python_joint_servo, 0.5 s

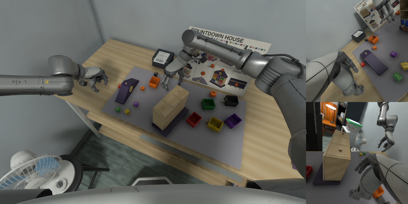R joints 60 39 -59 80 108 -79 -62, 616 -126 116, -16 -6 -99, -33 94 0, 60, tips 12 13 134, 25 89 135, 7 89 136, -11 43 71. L joints 62 70 -92 113 40 -30 52, 622 250 119, 0 0 -100, -83 55 0, 27, tips 14 -20 134, 16 -78 136, 7 -47 80, -11 -43 71. Torso joints 799. Base. Head -2 55. Camera 128 -2 686, 56 -2 -83, -3 -100 0
right.servo_j([1.052, 0.689, -1.032, 1.395, 1.880, -1.383, -1.082])
right.gripper.move(0.060)
right.move_thumb(0.012, 0.013, 0.134)
right.move_index(0.025, 0.089, 0.135)
right.move_middle(0.007, 0.089, 0.136)
right.move_ring(-0.011, 0.043, 0.071)
left.servo_j([1.090, 1.219, -1.605, 1.977, 0.697, -0.531, 0.907])
left.gripper.move(0.027)
left.move_thumb(0.014, -0.020, 0.134)
left.move_index(0.016, -0.078, 0.136)
left.move_middle(0.007, -0.047, 0.080)
left.move_ring(-0.011, -0.043, 0.071)
torso.move(0.799)
base.move(0.000, 0.000, 0.000)
head.move(-0.034, 0.969)

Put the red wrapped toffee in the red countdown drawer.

right.servo_j([1.005, 0.848, -0.970, 1.465, 1.805, -1.170, -0.976])
right.move_index(0.026, 0.088, 0.136)
left.servo_j([1.076, 1.095, -1.565, 1.871, 0.667, -0.598, 0.982])
left.gripper.move(0.021)
left.move_thumb(0.014, -0.025, 0.134)
left.move_index(0.016, -0.074, 0.135)
